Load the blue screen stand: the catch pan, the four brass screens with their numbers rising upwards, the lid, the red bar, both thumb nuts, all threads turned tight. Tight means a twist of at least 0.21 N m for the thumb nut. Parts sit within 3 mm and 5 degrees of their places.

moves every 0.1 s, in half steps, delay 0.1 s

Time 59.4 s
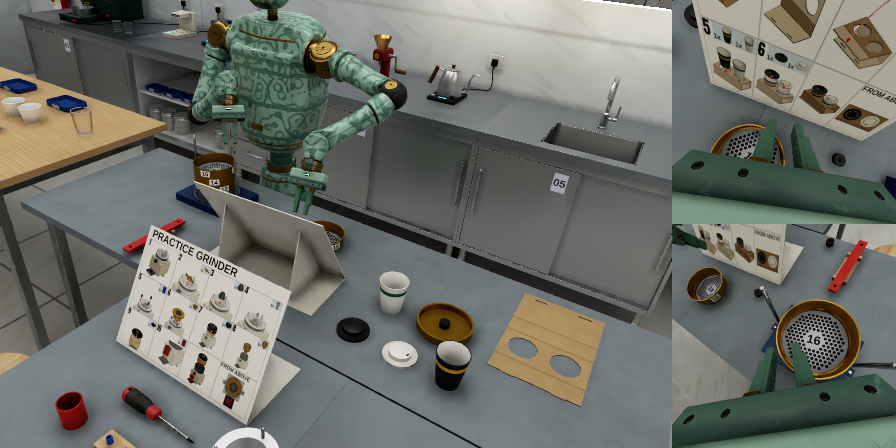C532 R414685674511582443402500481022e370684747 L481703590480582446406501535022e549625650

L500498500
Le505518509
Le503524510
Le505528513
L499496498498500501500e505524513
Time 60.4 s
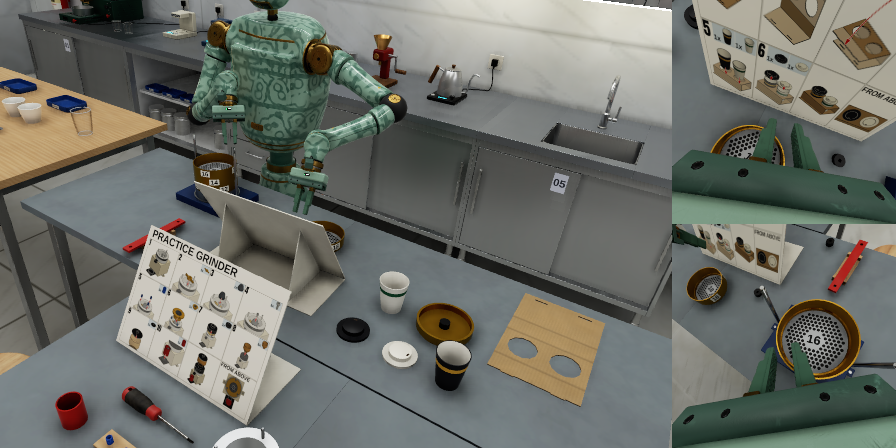C532 R414685674511582443402500481022e370684747 L481703590480582446406500535022e551638656

Le497540520
L502500499
hold
hold
hold
R501500502
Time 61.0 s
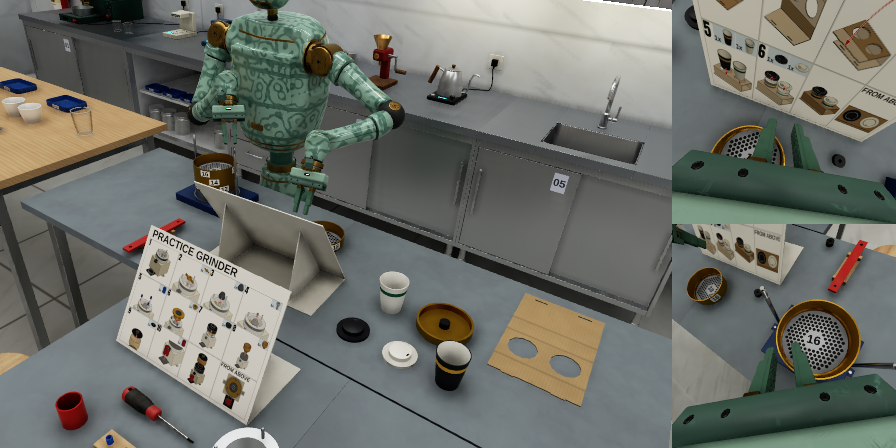C532 R414685674511582443402500481022e370684747 L481703590480582446406500535022e551645660

B500502500
B500505500
B499510500
B499514500
B499519500
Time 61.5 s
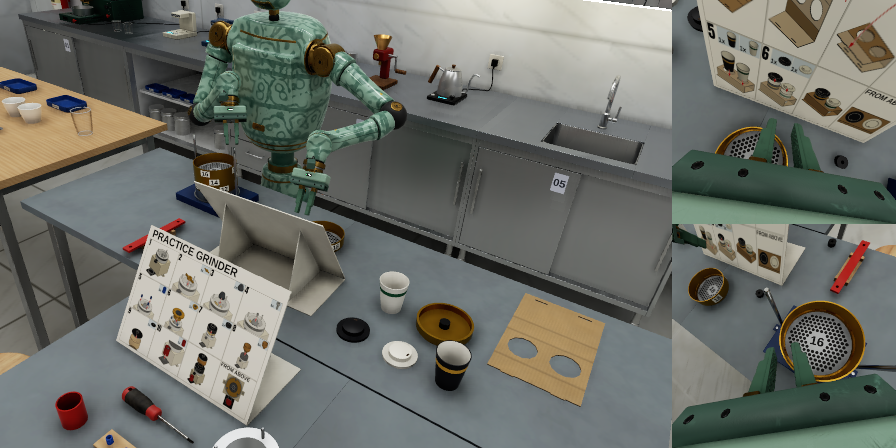C532 R417685672511582443402500481022e373684745 L484703589480582446406500535022e554645658

B498523500
B498527500
B498530500
B498533500
B497537500
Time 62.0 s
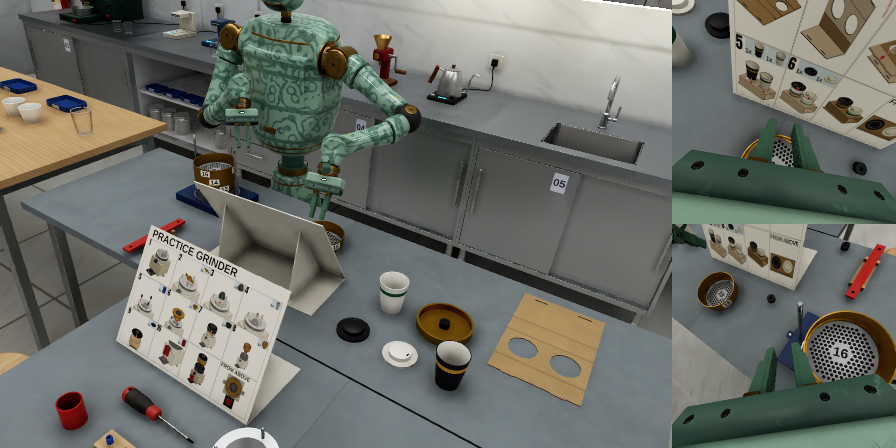C532 R430685665511582443402500481022e386684738 L497703581480582446406500535022e567645651

B497540500
B497543500
B497545500
B497547500
B497549500
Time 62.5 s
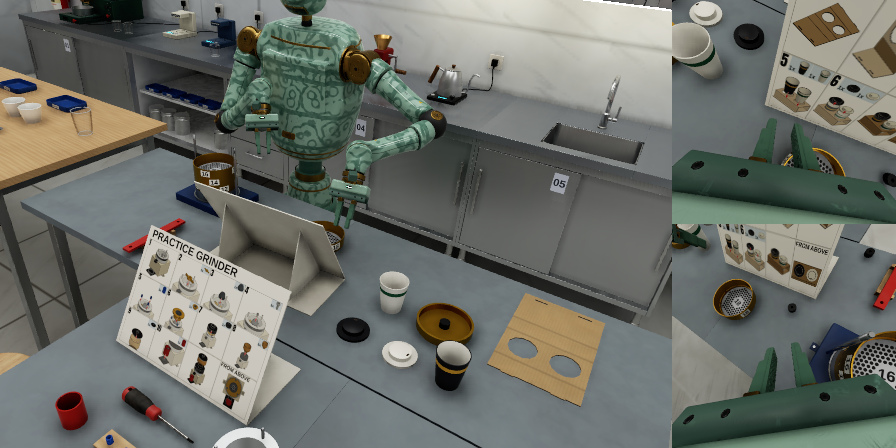C532 R448685655511582443402500481022e402684729 L515703572480582446406500535022e582645642

B496550500
B496551500
B496552500
B497553500
B497552500
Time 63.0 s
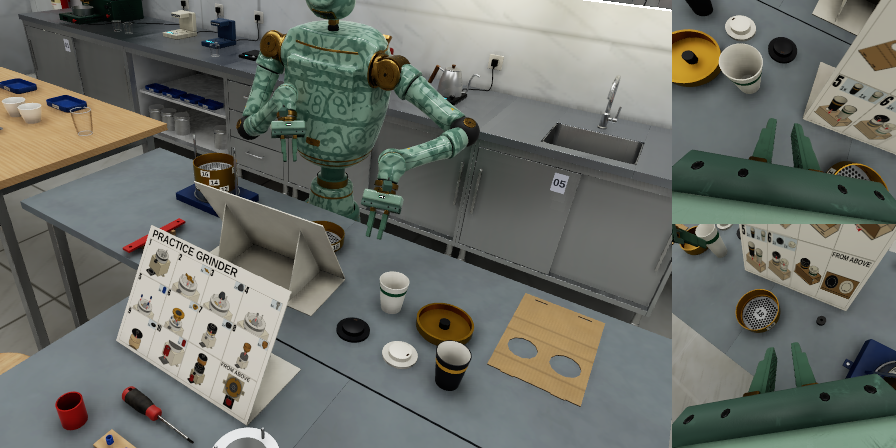C532 R471685642511582443402500481022e425684716 L538703559480582446406500535022e606645630

B497551500
B496551500
B496550500
B496548500
B497546500
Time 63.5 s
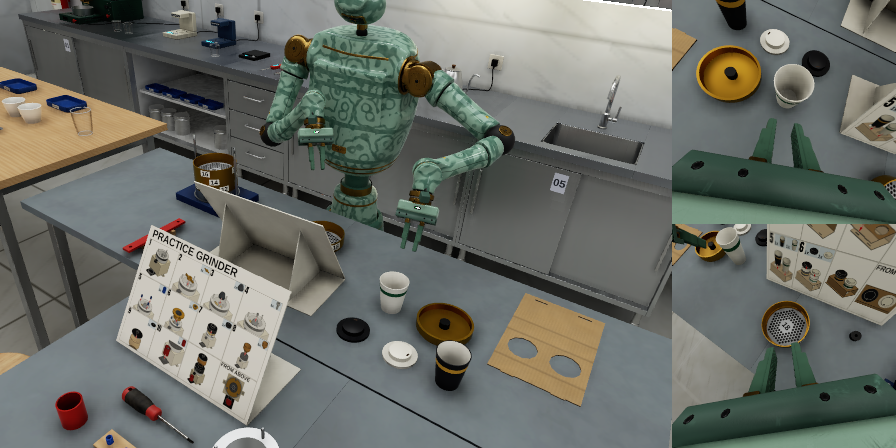C532 R495685629511582443402500481022e448684703 L562703545480582446406500535022e629645616

B497544500
B497542500
B497539500
B498536500
B498532500
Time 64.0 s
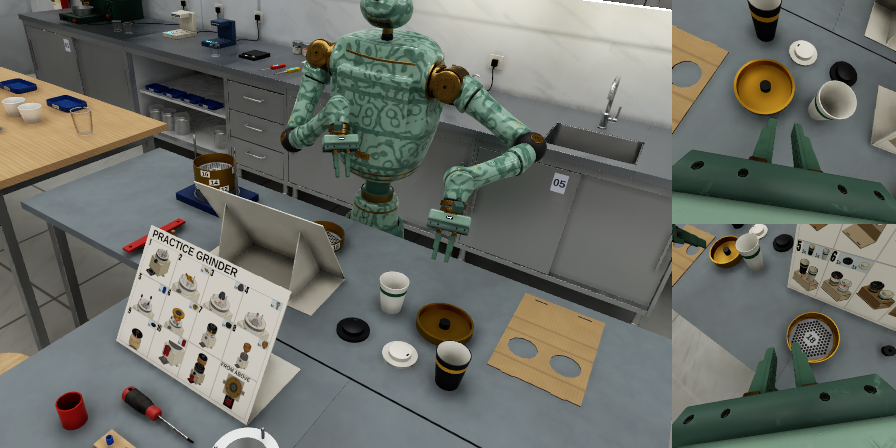C532 R516685617511582443402500481022e471684690 L583703534480582446406500535022e652645603

B498528500
B498524500
B499520500
B499517500
B499512500
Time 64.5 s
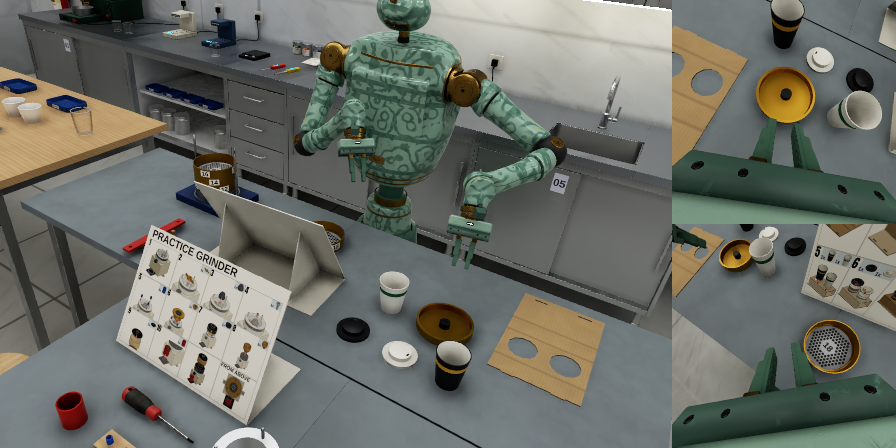C532 R526685611511582443402500481022e482684684 L593703528480582446406500535022e663645597

B499508500
hold
hold
L498498501
hold
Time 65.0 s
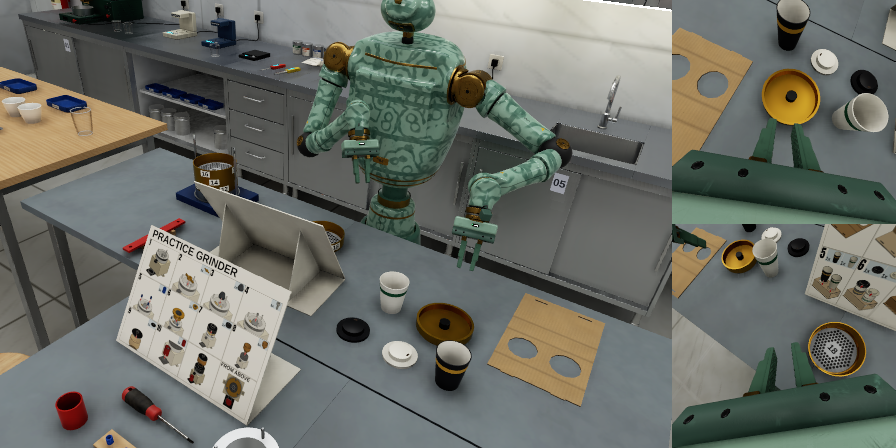C532 R528685610511582443402500481022e484684683 L595703527480582446406500535022e665645597

hold
R497508499500500500508 L496504493500500500528
R491520500500502500500 L489512483498502501500
R483540498 L479526466
R478560496503504501500 L470534453498504501500
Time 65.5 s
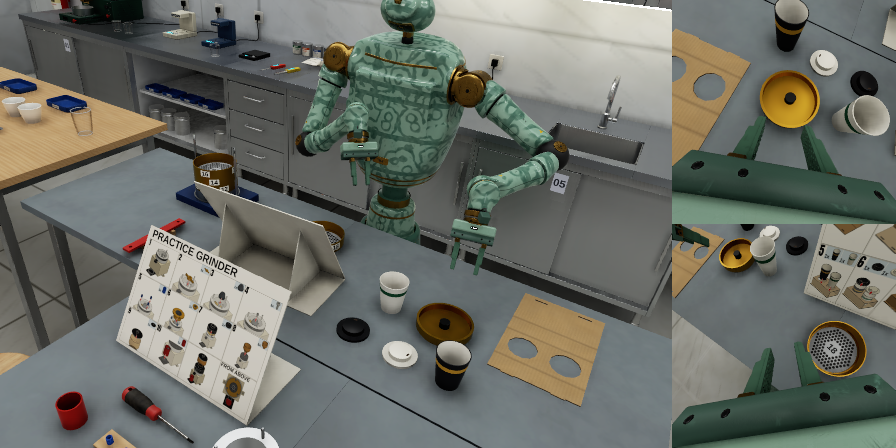C532 R527688610510582443402500482030e483684685 L593705524480582446407500536050e663647596

R468580495503506501500 L462544439496504502500
R463592495503506501500e474500548 L460548435496506500500
R466590496503506501500 L465544448496504500500
R470582496 L476534463
R478564496500504500500 L489522479498502501500
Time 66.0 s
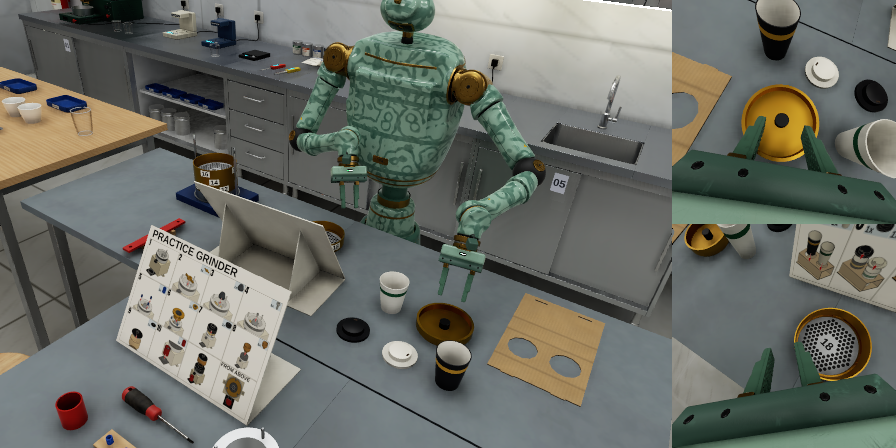C532 R519709609507583445401500487030e476684695 L584716510477580445408501539050e648660592

R485546497500504500500 L497510490
R494526497 L499504498498500501500
R499512498
L500500500
hold
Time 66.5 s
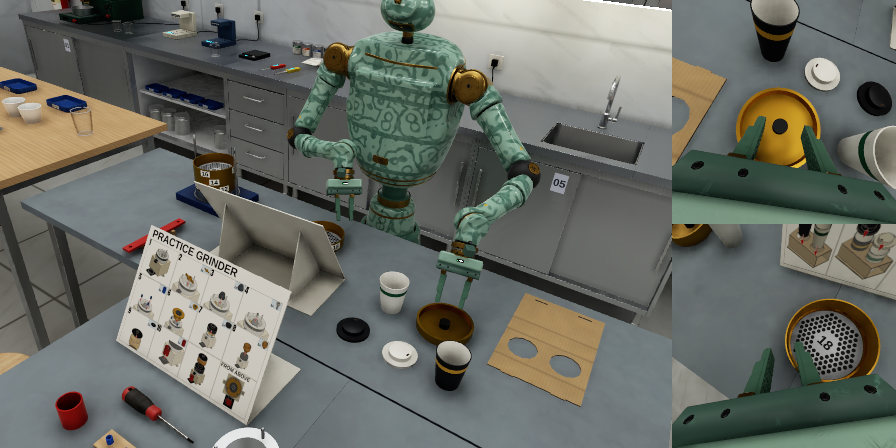C532 R516718608506583445401499488030e474684698 L583719508476580445408500540050e644662591

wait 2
R500508496 L501508497
R501520490 L498518492
R501536486 L495534487
R500546484 L495546482
R501548488e511506499 L495548487
